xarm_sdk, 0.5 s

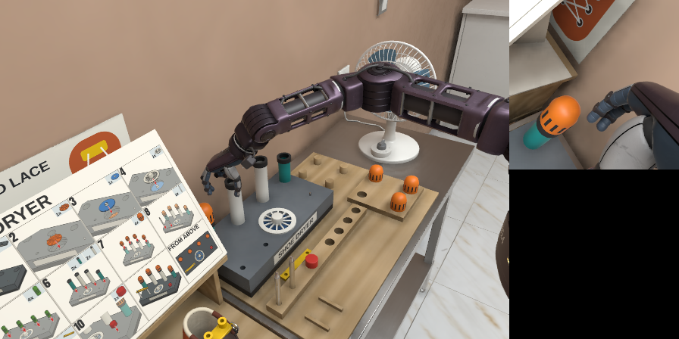R 660 -140 235, 1 3 -100, 100 4 1, 52, tips 13 7 105, 20 72 105, 5 72 105, -8 34 55, -18 33 50. Base. Camera 322 514 794, 30 -77 -57, -95 -31 -8
arm.set_servo_cartesian([660.3, -140.1, 234.7, 179.5, -1.4, 92.6])
arm.set_gripper_position(544)
arm.move_thumb(12.8, 7.5, 104.7)
arm.move_index(20.1, 71.7, 105.4)
arm.move_middle(5.1, 71.7, 105.2)
arm.move_ring(-8.5, 34.3, 55.1)
arm.move_little(-18.3, 33.1, 49.5)
base.move(0.0, 0.0, 0.0)

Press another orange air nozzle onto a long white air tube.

arm.set_servo_cartesian([552.9, -214.7, 211.6, 179.9, -1.3, 86.2])
arm.set_gripper_position(543)
arm.move_thumb(12.8, 7.3, 104.7)
arm.move_index(20.4, 71.8, 105.3)
arm.move_middle(5.0, 71.8, 105.3)
arm.move_ring(-8.5, 34.4, 54.7)
arm.move_little(-18.1, 33.1, 49.4)
base.move(-0.1, -0.1, 0.0)
